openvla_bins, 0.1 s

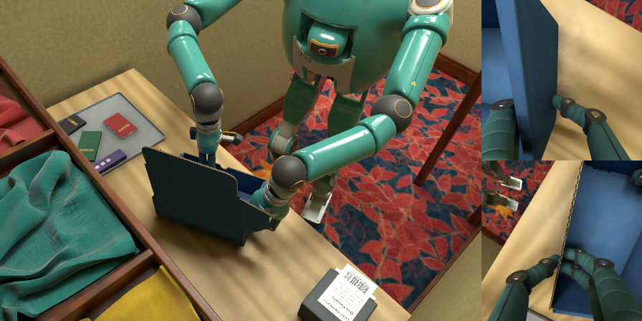R -81 12 1074, -3 64 77, -13 76 -63, 0, tips 0 -9 145, 12 8 146, -12 2 145. L 40 166 1009, -25 60 76, 89 44 -5, 3, tips 0 -7 141, 12 -27 145, -12 -27 146. Base. Camera 1669, 2 -63 -77

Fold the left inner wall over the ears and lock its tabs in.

128 128 128 128 128 128 0 128 128 128 128 128 128 128 128 128 128 129 129 128 128 128 0 128 128 128 128 128 128 128 128 128 128 128 128
